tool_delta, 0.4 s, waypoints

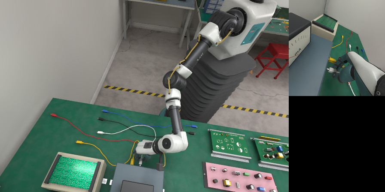R 46 798 221, -6 98 -18, -94 0 34, 8, tips 15 35 125, 24 58 126, 6 58 126, -10 42 59, -21 41 53. Base. Camera 870, 6 78 62, 100 -8 0

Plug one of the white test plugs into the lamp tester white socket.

R512495502499502505492t501513496i499494498m500494498r500501498l500501499
